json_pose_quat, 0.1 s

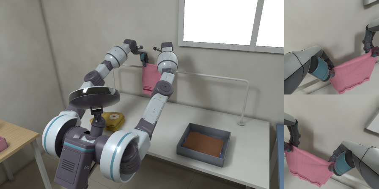R 1078 -7 1200, 7 21 -98, 100 0 8, 0, tips 21 50 152, 30 67 154, 6 68 153. L 1078 181 1201, 7 -21 -98, -100 0 -7, 0, tips 21 -49 153, 30 -68 155, 6 -65 155. Base. Camera -554 -666 1816, 79 43 -44, 46 -89 -4
{"right": {"position": [1.078, -0.007, 1.200], "rotation": [0.047, -0.700, -0.706, -0.101], "gripper": 0.000, "thumb": [0.021, 0.050, 0.152], "index": [0.030, 0.067, 0.154], "middle": [0.006, 0.068, 0.153]}, "left": {"position": [1.078, 0.181, 1.201], "rotation": [0.050, 0.702, -0.704, 0.099], "gripper": 0.000, "thumb": [0.021, -0.049, 0.153], "index": [0.030, -0.068, 0.155], "middle": [0.006, -0.065, 0.155]}, "base": [0.000, 0.000, 0.000]}

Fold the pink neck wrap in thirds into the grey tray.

{"right": {"position": [1.078, -0.007, 1.202], "thumb": [0.023, 0.057, 0.150], "index": [0.030, 0.061, 0.152], "middle": [0.006, 0.067, 0.153]}, "left": {"position": [1.078, 0.181, 1.202], "thumb": [0.021, -0.052, 0.152], "index": [0.030, -0.066, 0.154], "middle": [0.006, -0.062, 0.153]}}
